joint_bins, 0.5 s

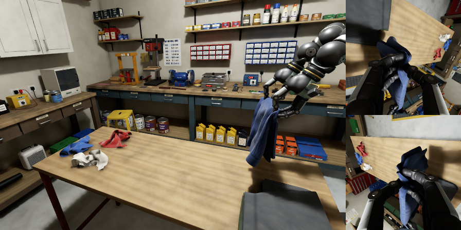R joints 134 1 -119 73 -72 18 -9, 686 -28 1201, 52 -11 -85, -83 17 -53, 2, tips 0 -7 142, 23 7 145, 0 13 146, -23 6 144. L joints 135 23 -125 80 -57 21 -42, 726 154 1205, 52 -12 -85, 83 -18 53, 3, tips 0 6 143, 23 -7 145, 0 -14 147, -23 -8 145. Torso joints 717. Base. Camera 1059 807 1463, 8 -92 -37, -100 -7 -5

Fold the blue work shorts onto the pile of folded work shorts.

128 128 128 128 128 128 128 0 128 128 128 128 128 128 128 128 128 128 128 128 128 128 128 128 128 128 128 0 128 128 128 128 128 128 128 128 128 128 128 128 128 128 128 128
